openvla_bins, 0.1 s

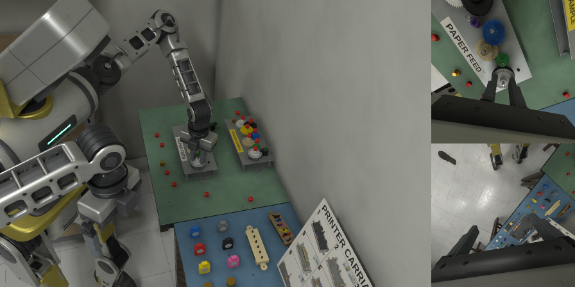R -185 155 815, -5 71 70, 47 -61 64, 110. L -58 50 1459, -4 71 71, 90 34 -28, 24. Base. Camera 1129, 5 -71 -70

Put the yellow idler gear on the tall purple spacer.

128 128 128 128 128 128 255 129 118 122 128 128 128 55 128 128 128
